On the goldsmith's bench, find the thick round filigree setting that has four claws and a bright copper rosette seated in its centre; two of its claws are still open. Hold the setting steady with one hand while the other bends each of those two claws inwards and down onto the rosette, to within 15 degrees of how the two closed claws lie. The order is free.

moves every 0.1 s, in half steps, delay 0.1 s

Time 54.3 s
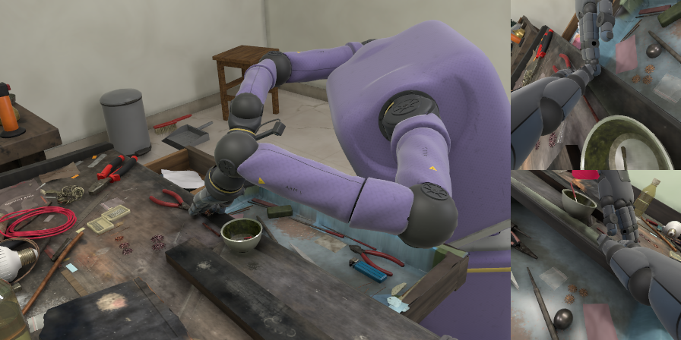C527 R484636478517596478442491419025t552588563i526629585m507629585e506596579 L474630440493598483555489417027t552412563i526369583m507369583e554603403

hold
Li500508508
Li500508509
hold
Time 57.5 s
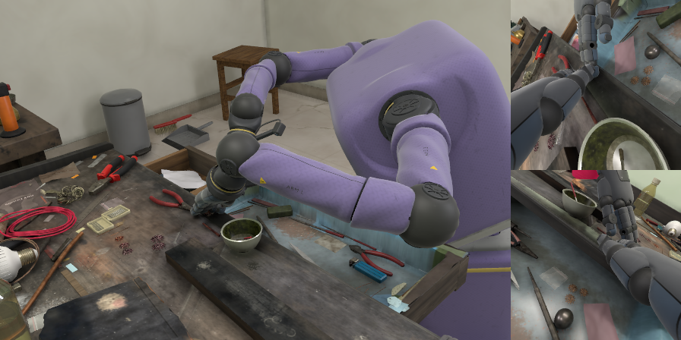C527 R484636478517596478442491419026t552588563i526630584m507630584e506596580 L474631440493598483555490417026t552412563i526370584m507370584e555603403

hold
hold
hold
hold
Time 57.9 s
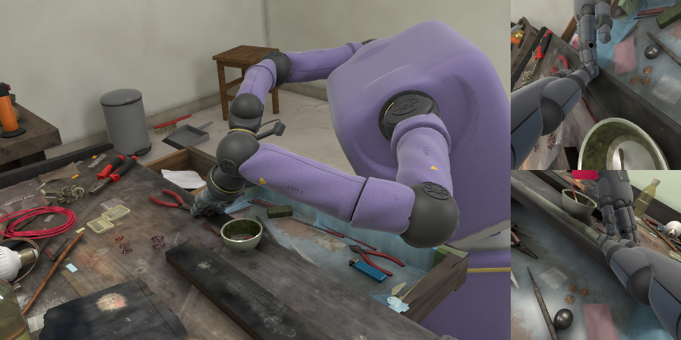C527 R484636478517596478442491419025t552588563i526630585m507630585e506596579 L474631440493598483555490417026t552412563i526370584m507370584e555603403

hold
hold
hold
R500530508 L506508499
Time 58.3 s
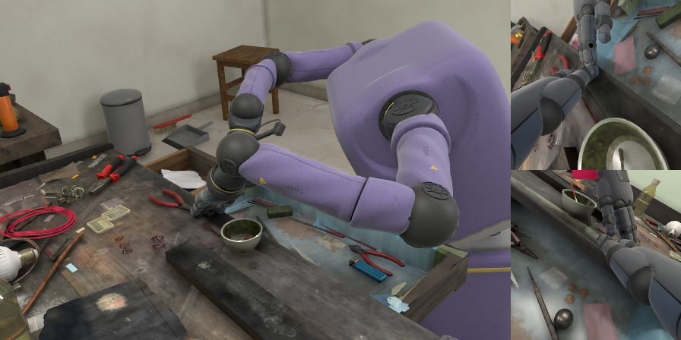C527 R484636478517596478442491419025t552588563i526630585m507630585e506596580 L474631440493598483554490417026t552412563i526370585m507370585e555603403

R502532509
L508512500493504494500
L508518500491504494500
L511522498491504494500i500510510
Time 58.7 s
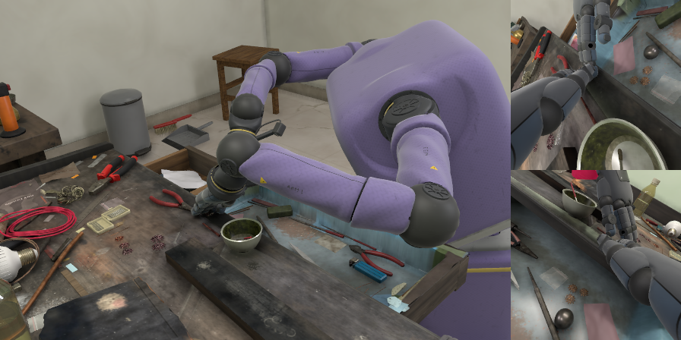C527 R484636478517596478442491419026t552588563i526630584m507630584e505596580 L475631441493598482554489417027t552412563i526370584m507370584e555603403

L509522496491504494500
L508520494
Li500513513
hold
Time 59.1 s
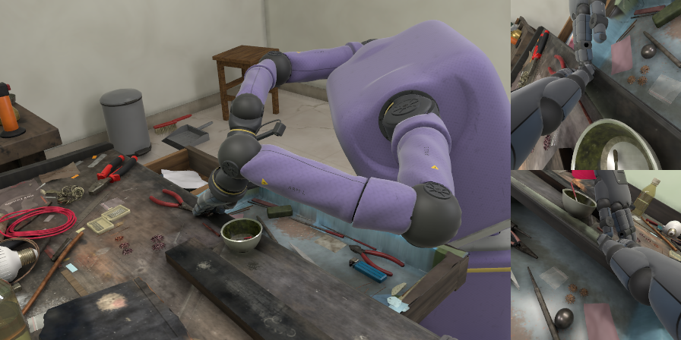C527 R484636478517596478442491419026t552588563i526630584m507630584e506596580 L475632441493598482554489417029t552412563i526368581m507368581e555603403

Li500513514
L505514497
R502530507515502487500 L502502499493502494500
R504532507515500487500m500476520 L500490502497500497500i500514515
L498486500498500500500i500514515
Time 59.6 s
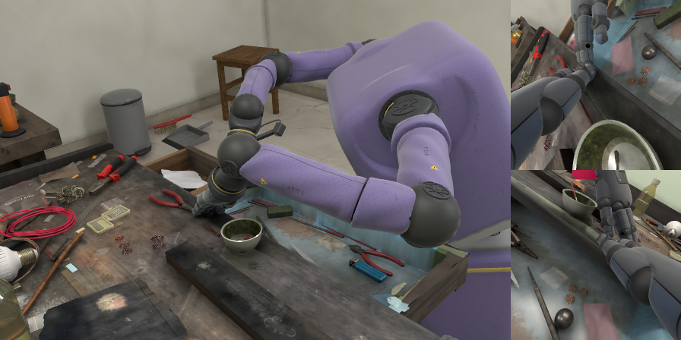C527 R484636478517596478443491419026t552588563i526630584m507630584e505596580 L475631441494598483554489417027t552412563i526370584m507370584e555603403

L499486498498500500500i500513512
L499486498498498500500i500510509
L497484497496496499500i500510508
L488484497496504499500i500503503
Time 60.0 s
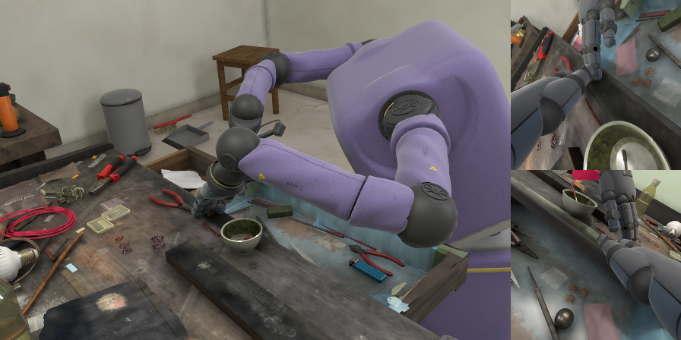C527 R484636478517596477442491419026t552588563i526630584m507630584e505596580 L474628440494598482556488418020t552412563i526376591m507376591e554603403

Rm500475521 L479484501498516501500i500496496e467502509
L472488504500526502500i500495494
L468490507500534502500i500496495
R505530505 L467494511500538500500t499500501
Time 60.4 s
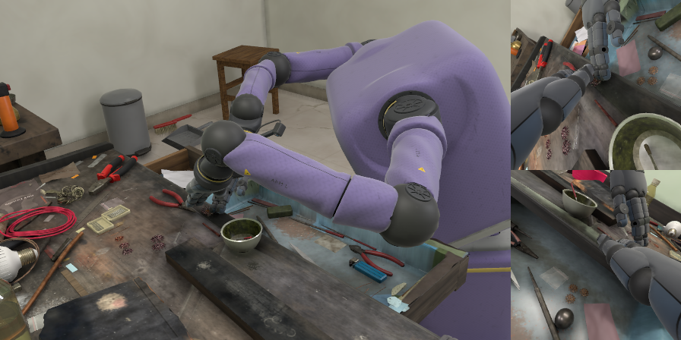C527 R484636478517596477442491419026t552588563i526630584m507630584e505596580 L469625441490598482541488409025t552412563i526371585m507371585e545604406

L471494511500538500500i500499499
L471494511500538502500t499500500
R504530507517500488500m500474521 L471496511500536502500t501500500
L472498512500536500500t500500499
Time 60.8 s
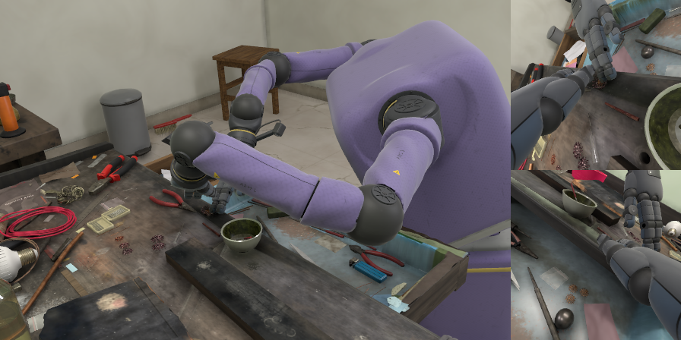C527 R484636478517596477442491419026t552588563i526630584m507630584e505596580 L463624443485598485517488402026t551412564i526370585m507370585e537605409

Rm500474522 L472498512500538502500
L472498512500538502500
L472498512498536501500
L472498512498536501500
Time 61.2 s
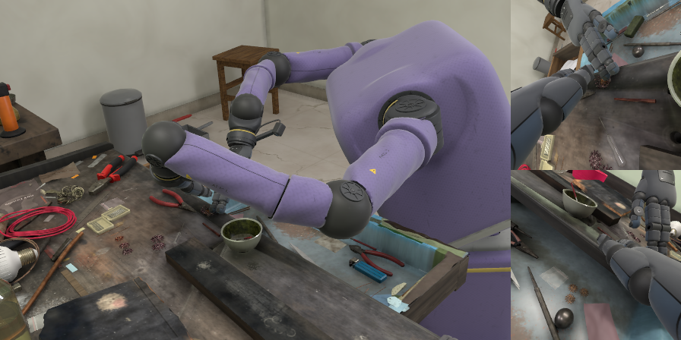C527 R484636478517596478443491419026t552588563i526630584m507630584e505596580 L456624446481598490489488401026t551412563i526370585m507370585e526606416

Rm500473522 L472498514500538500500
R505530505 L472498514500538500500
L472498512500536502500
L472498512500536502500
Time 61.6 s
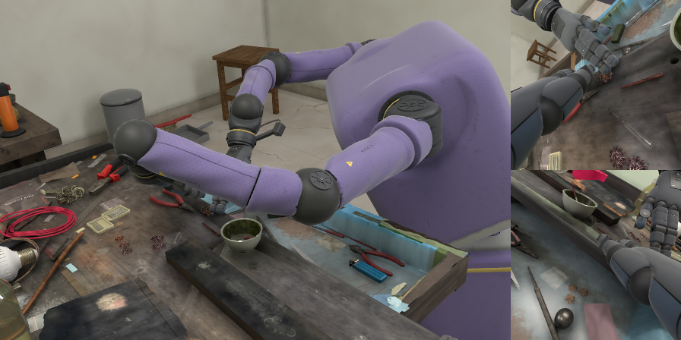C527 R484636478517596478443491419026t552588563i526630584m507630584e505596580 L450624448478597495462487408026t551412563i526370585m507370585e516604425

L474500512500536502500e459472552
L479500511498528501500e469470542
Rm500473522 L488498505500518502500e478478530
L495500503
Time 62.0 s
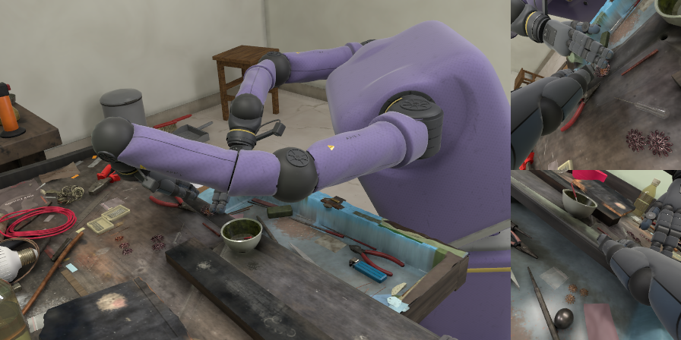C527 R484636478517596478443491419026t552588563i526630584m507630584e505596580 L444624451477597500441486420026t551412563i526370585m507370585e507598435

L500498500500502500500
Rm500472522
hold
hold
R506532508 L503500505498504500500
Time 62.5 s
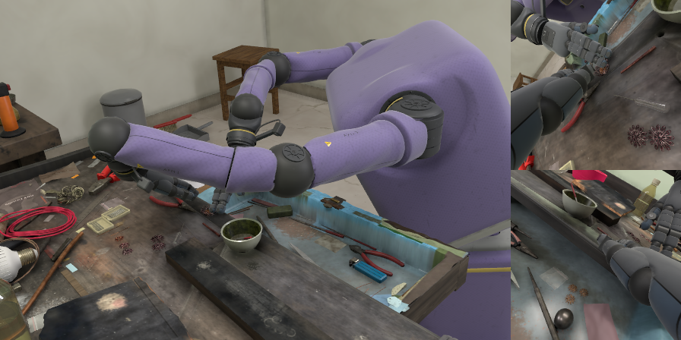C527 R484636478517596478443491419026t552588563i526630584m507630584e505596580 L444624451477597501441486421026t551412563i526370585m507370585e507598436

L504504509496510499500
L505516514494514499500e494498509
R508532508 L507526514494514499500
L509526506
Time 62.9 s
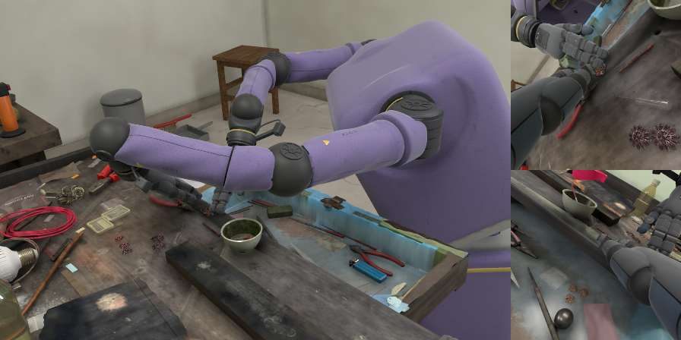C527 R484636478517596477443491419026t552588563i526630584m507630584e505596580 L445626453477597499435484426026t551412563i526370585m507370585e506598436

L508522500
L504512499500502500500
hold
hold
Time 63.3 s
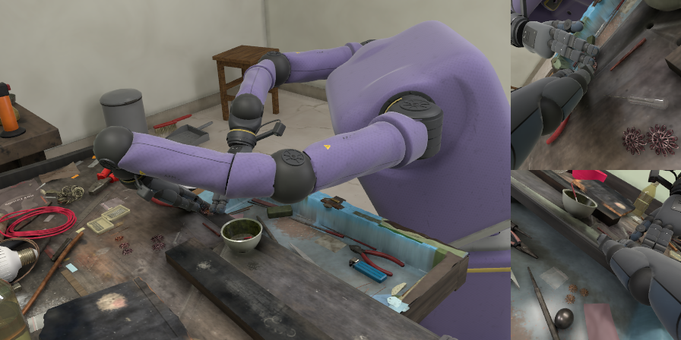C527 R484636478517596478442491419026t552588563i526630584m507630584e505596580 L446630453478597499432484428026t551412563i526370585m507370585e507600435

Rm500471522
hold
R506530508 L502498500
R506530510515502487500 L503496497
R504528509 L504496493
R502528511515504489500 L505496495
R502530511 L505498495500502498500
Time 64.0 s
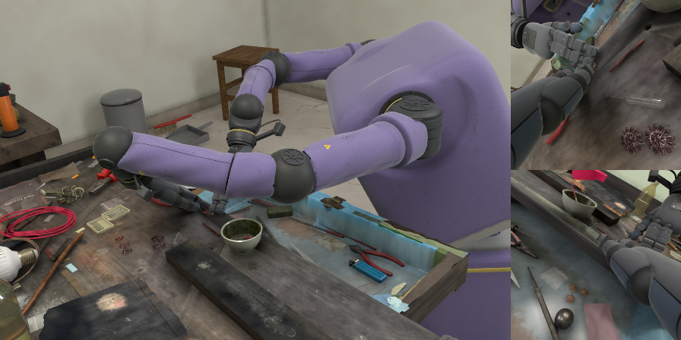C527 R484636478517596478442491419026t552588563i526630584m507630584e505596580 L446630452478597499433484428026t551412563i526370585m507370585e508600435

Rm500471522
hold
hold
hold
hold
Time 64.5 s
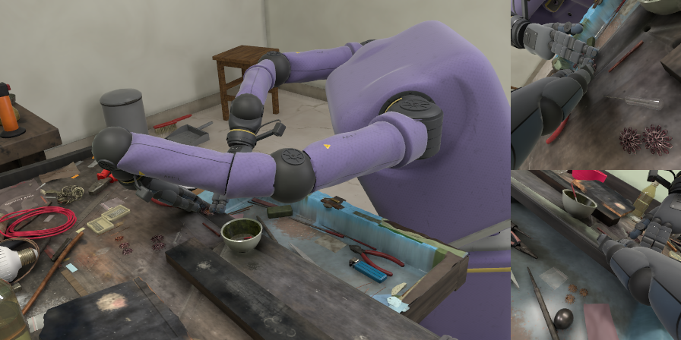C527 R484636478516596477443491419026t552588563i526630584m507630584e505596580 L446630452478598499433485428026t551412563i526370585m507370585e507599435

L507500498498504500500
L507500496498506500500
R499528512515506487500 L508500494
L508500494
hold
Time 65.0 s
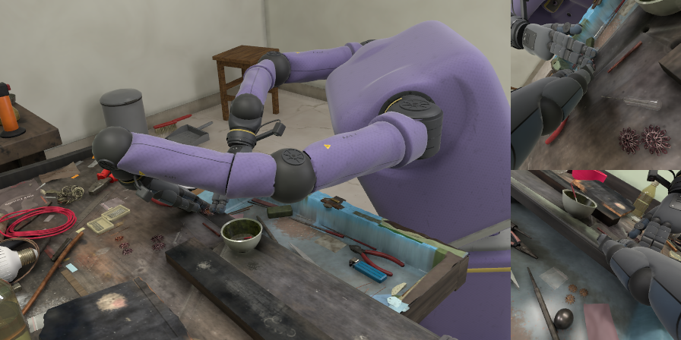C527 R484636478517596478442491419026t552588563i526630584m507630584e505596580 L446630451478598499432484428026t551412563i526371585m507371585e508599435

R499530512 L507500498i500499499
hold
Rm499472522
hold
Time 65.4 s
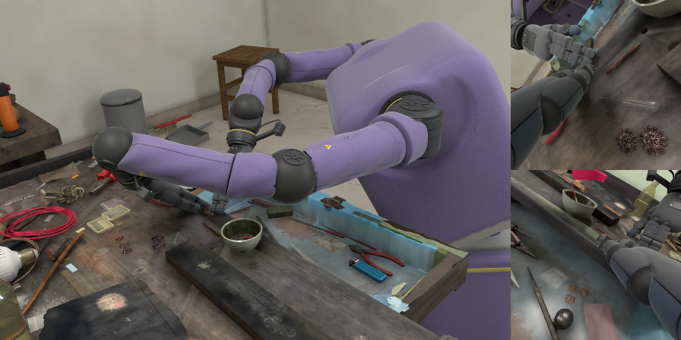C527 R484636478517596477443491419026t552588563i526630584m507630584e505596580 L446630451478598499433484428026t551412563i526371585m507371585e508599434

L507502498
L507502498498506501500i500498498
L507502496
L508502494
L508504494
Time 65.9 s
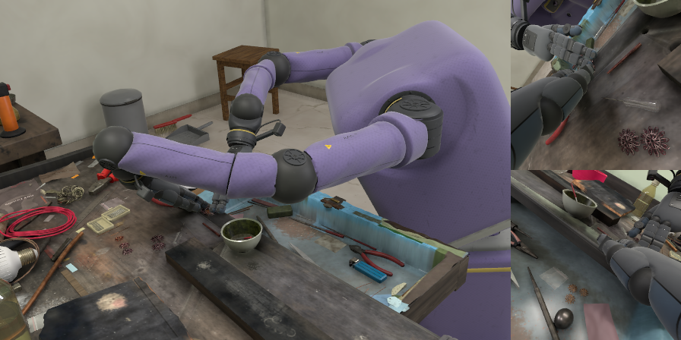C527 R484636478517596478443491419026t552588563i526630584m507630584e505596580 L447629451478598499433484428028t551412563i526369583m507369583e508599434

hold
hold
Rm499472522 L505506495
hold
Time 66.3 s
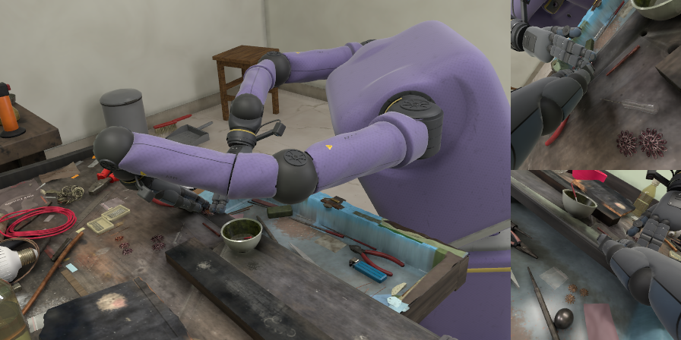C527 R484636478517596478443491419026t552588563i526630584m507630584e505596580 L447629451478598499432485428028t551412563i526369583m507369583e508600434

Li500501501
Li500501502
hold
Rm499473522 Li500503504
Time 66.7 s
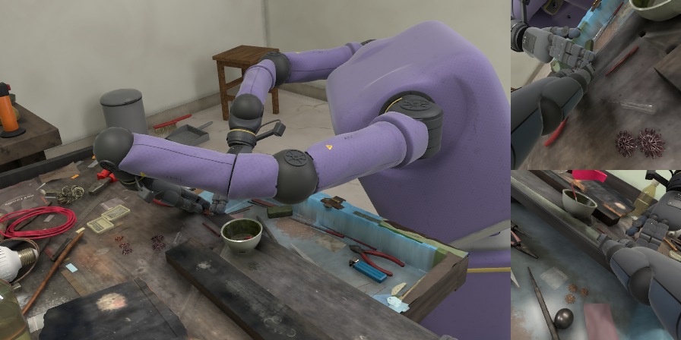C527 R484636478517596477442491419026t552588563i526630584m507630584e505596580 L447629450478598500432485428028t551412563i526368582m507368582e508600434

hold
hold
Li500503504
hold
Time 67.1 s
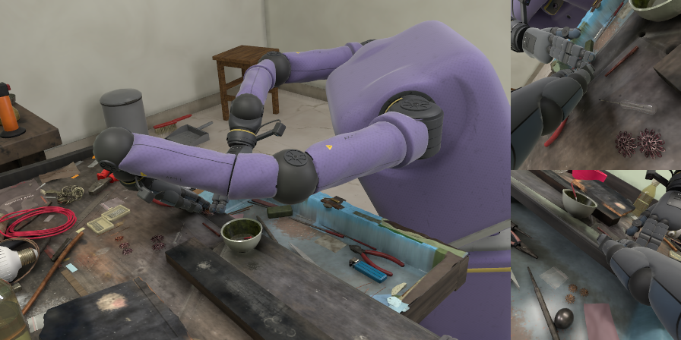C527 R484636478517596478442491419026t552588563i526630584m507630584e505596580 L447629450479598500432485428028t551412563i526369583m507369583e508600434

Li500504505
hold
Rm499472522
Li500504505
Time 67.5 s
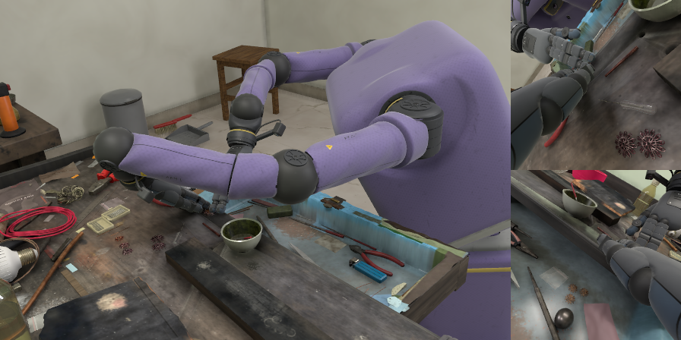C527 R484636478517596478443491419026t552588563i526630584m507630584e505596580 L447629450479598500432485429027t551412563i526369583m507369583e508600434

Li500505505
Li500505506
hold
Li500505506
